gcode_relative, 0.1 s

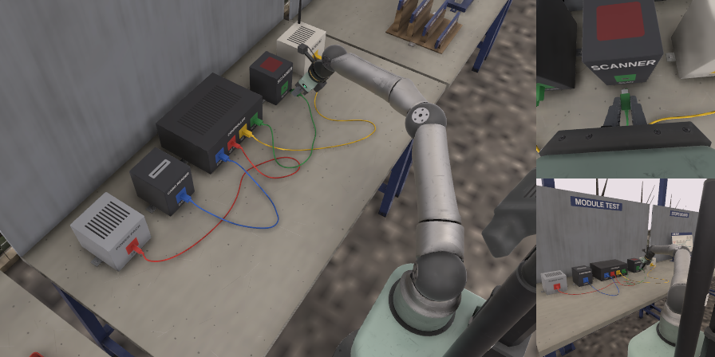R 687 -445 63, 53 0 -85, -1 -100 0, 17. Camera 73 654 1217, 34 -51 -79, -83 -56 1

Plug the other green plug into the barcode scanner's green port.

G91 G1 X0.5 Y-0.1 Z-0.2 A0.1 B0.0 C0.1 S7.8
